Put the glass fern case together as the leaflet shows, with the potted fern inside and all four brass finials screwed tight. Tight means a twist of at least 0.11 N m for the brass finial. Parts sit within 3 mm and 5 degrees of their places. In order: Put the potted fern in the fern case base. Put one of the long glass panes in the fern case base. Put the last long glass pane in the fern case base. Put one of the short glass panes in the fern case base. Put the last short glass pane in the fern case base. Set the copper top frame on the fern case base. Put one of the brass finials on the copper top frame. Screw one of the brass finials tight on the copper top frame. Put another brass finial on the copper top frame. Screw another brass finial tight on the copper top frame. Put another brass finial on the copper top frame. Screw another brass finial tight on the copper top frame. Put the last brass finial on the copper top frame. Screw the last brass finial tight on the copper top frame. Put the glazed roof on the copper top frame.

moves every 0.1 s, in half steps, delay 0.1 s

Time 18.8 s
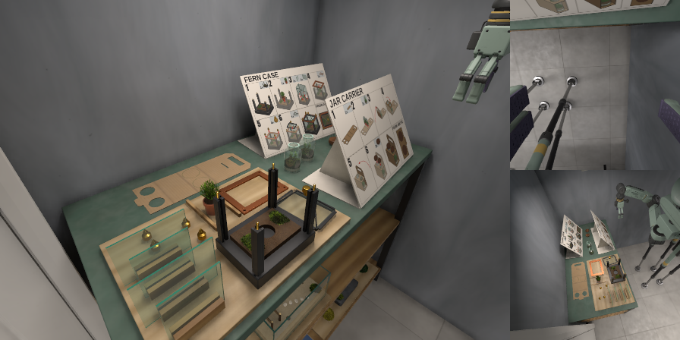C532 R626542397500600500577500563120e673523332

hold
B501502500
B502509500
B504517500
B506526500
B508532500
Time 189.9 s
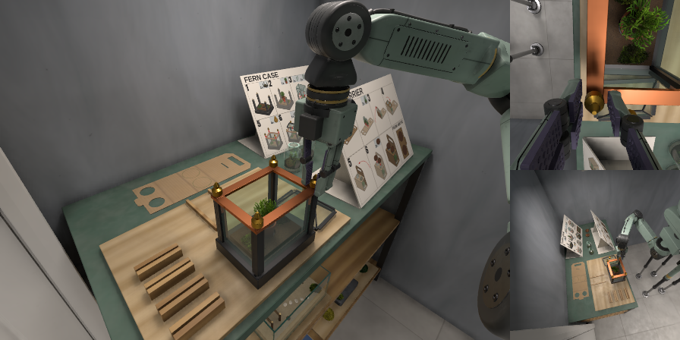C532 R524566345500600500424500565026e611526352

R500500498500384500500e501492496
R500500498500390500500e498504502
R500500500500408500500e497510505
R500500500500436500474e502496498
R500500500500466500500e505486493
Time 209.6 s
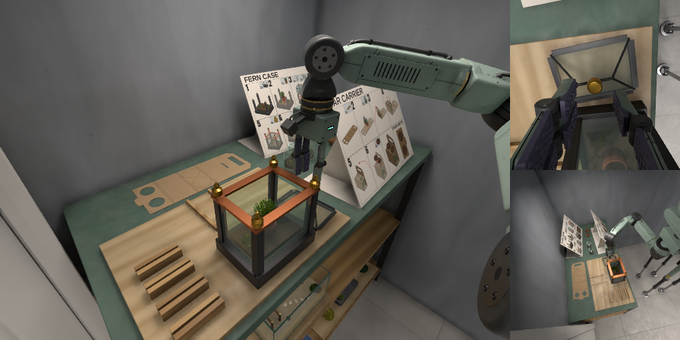C532 R527578371500600500557500418038e614534353

R500546500
R500542500
R500534500
R500518500
hold
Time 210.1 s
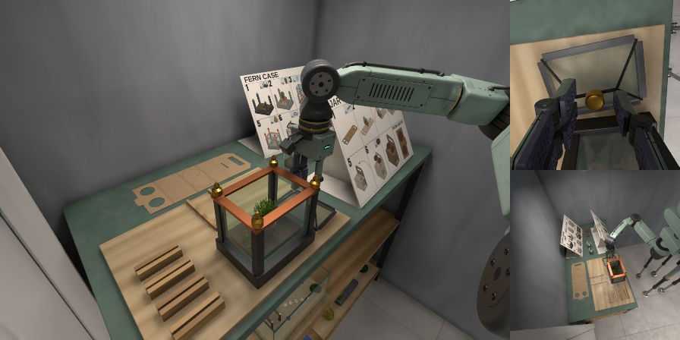C532 R527589371500600500557500418038e615539353

hold
R500500500500500500462
hold
hold
hold
hold
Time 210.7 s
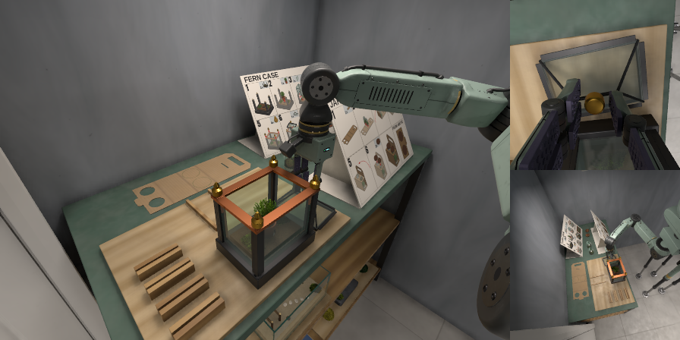C532 R527589371500600500557500418025e615539353

hold
hold
hold
hold
hold
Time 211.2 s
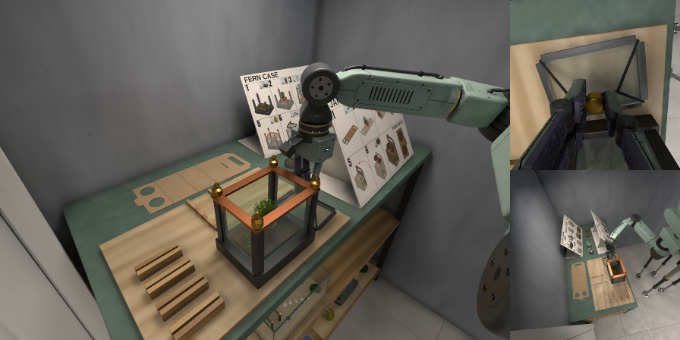C532 R527589371500600500557500418018e615539353

R500484500
R500464500
R500432500e495462495
R500408500e491452494
R500392500e486446492
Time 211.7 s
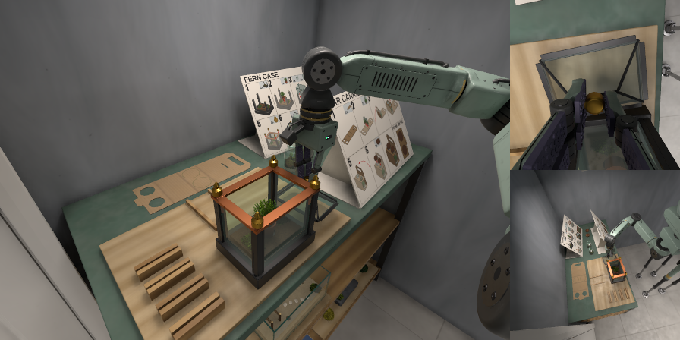C532 R527579371500600500557500418018e614536353

R500392500e484446491
R498388500e482442489
R498390498500498500500
R490394492500486500500
R482402481500470500500
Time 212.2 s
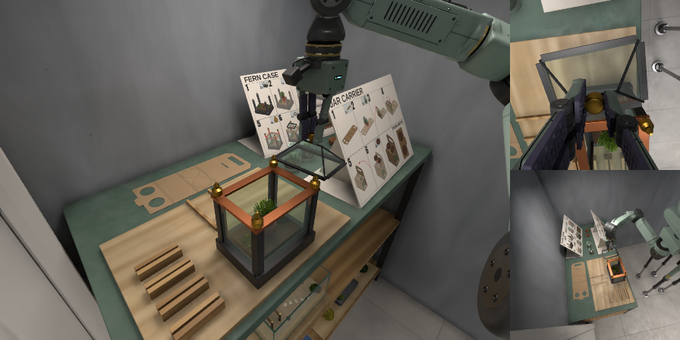C532 R526550370500600500558500419018e610521351

R472424469502454500500
R466452462502444500500
R462478461500438500500e462494515
R462492461498438498500e472482503
R461500459500436500500e472486503
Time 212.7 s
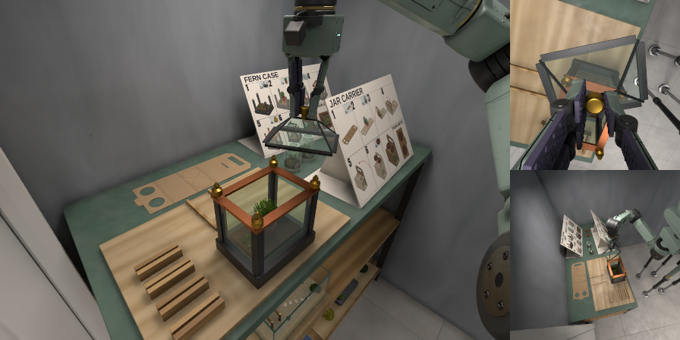C532 R517536361500600500591500458018e598514353

R463504458500438500500e468504514
R464508460500438500500e462518524
R464510462498438500500e466504515
R462510461498438500500e469492506
R463510458500438500500e465498509
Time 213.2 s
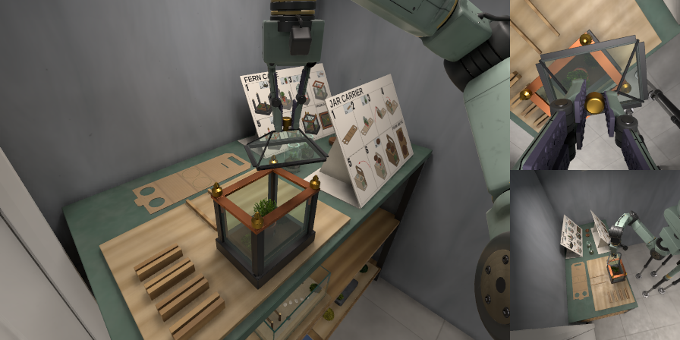C532 R508538350500600500599500514018e590515356

R463514458500440500500e458512516
R467518466500446500500
R477524478500464500500
R490526490500484500500
R497518496
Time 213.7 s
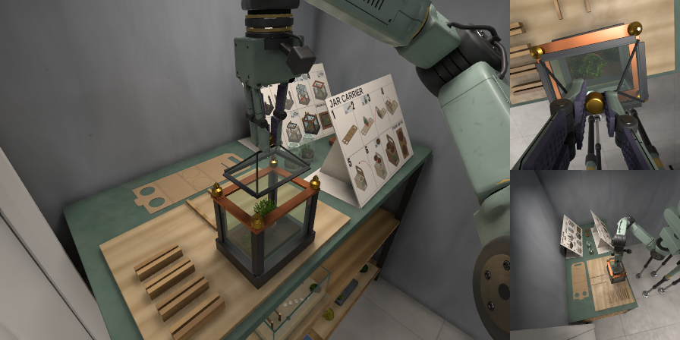C532 R501544343501600500586499550018e581519360

R500506498498498502500
hold
R500498502500500500500
R500500500
R500506498e507494497
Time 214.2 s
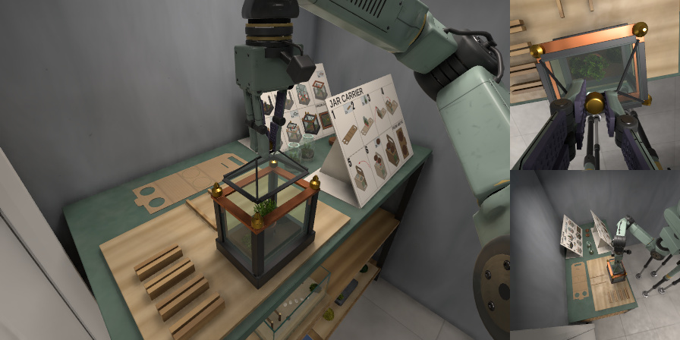C532 R501545343500600500586500551018e582520360

R502514498e515490493
R502524500e520488490
R500530500e517496495
R500528500e510504500
R500522500
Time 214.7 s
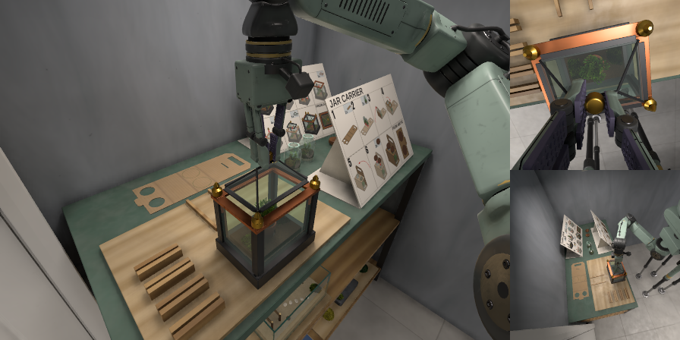C532 R501551342500600500586500551018e585518359

R500518500
R500514500
hold
hold
R500502500500500502522
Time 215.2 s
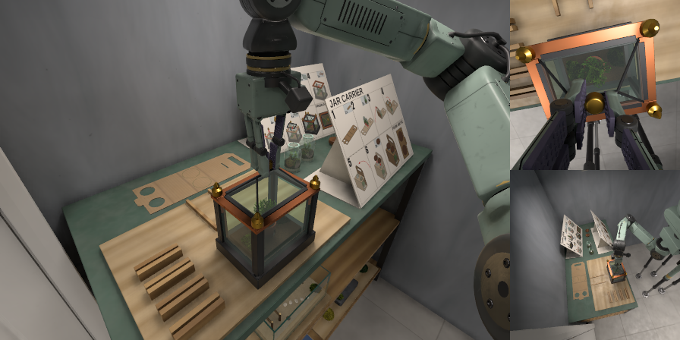C532 R501554342500600500586500551018e585520360

hold
hold
hold
hold
hold
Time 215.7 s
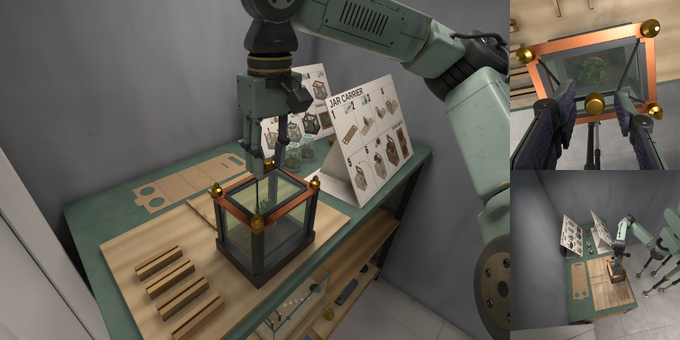C532 R501554342499600500586500551040e586520360

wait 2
R500486500500500500530
R500466500
R507440493
R517424482
R534428465e516462477
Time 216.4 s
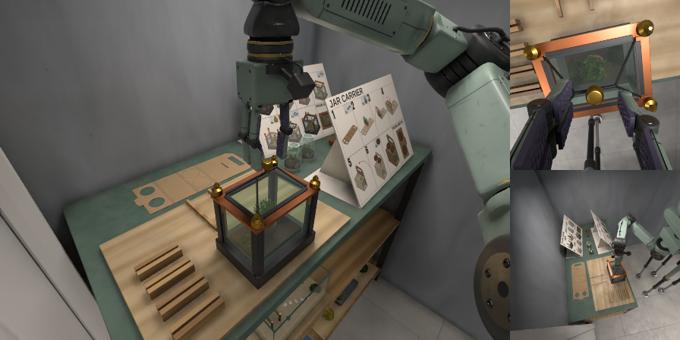C532 R501547342499600500586501551051e585518359

R548446452e530470476
R544468455500500498500e529482482
R530482468
R515494485
hold
